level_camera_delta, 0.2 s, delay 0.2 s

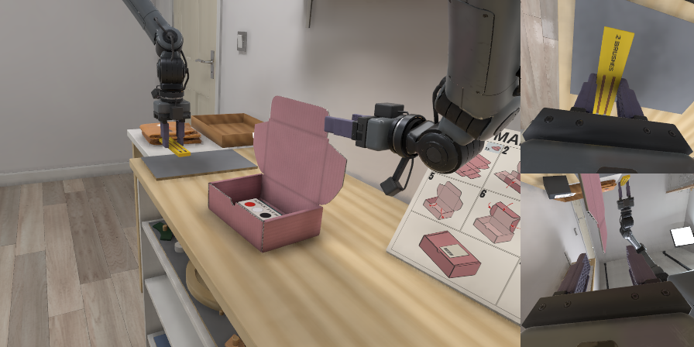R 167 148 712, -55 7 83, -83 0 -55, 60. L -241 319 1115, 1 100 1, 85 -1 53, 34. Base. Camera 402, 2 34 94, 100 -6 0

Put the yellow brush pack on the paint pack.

R500500499500500500500 L575479443503497495492 B500500500
